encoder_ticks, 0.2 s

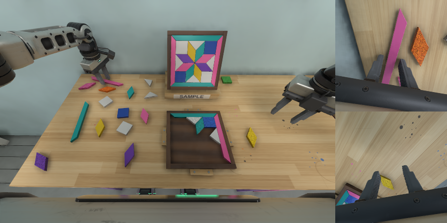R joints 56 88 -57 121 -92 89 -109, 330 -380 952, -1 0 -100, -63 -78 0, 47. L joints 86 32 -103 47 -82 77 -93, 589 312 878, 0 0 -100, -95 30 0, 33. Torso joints 419. Base. Head 0 55. Camera 112 0 1281, 57 0 -82, 0 -100 0
2680,3051,1396,3427,1006,3063,813,47,3027,2410,879,2581,1111,2924,988,33,419,0,0,2048,2049,2674

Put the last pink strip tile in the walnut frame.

2680,3051,1396,3427,1006,3063,813,47,3026,2411,882,2578,1115,2924,984,0,419,0,0,2048,2048,2673
